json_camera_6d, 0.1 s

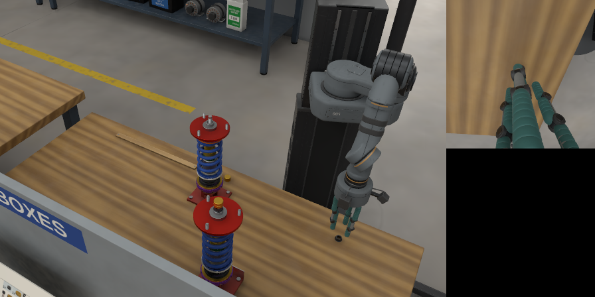R 372 243 1411, -2 76 65, -42 -59 69, 40. Base. Camera 1159, 2 -76 -65
{"arm": {"position": [0.372, 0.243, 1.411], "rotation": [-0.906, 0.259, -0.335, -0.423, -0.592, 0.686], "gripper": 0.040}, "base": [0.000, 0.000, 0.000]}

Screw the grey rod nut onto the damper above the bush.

{"arm": {"position": [0.371, 0.243, 1.411], "rotation": [-0.906, 0.259, -0.336, -0.424, -0.592, 0.686], "gripper": 0.040}, "base": [0.000, 0.000, 0.000]}
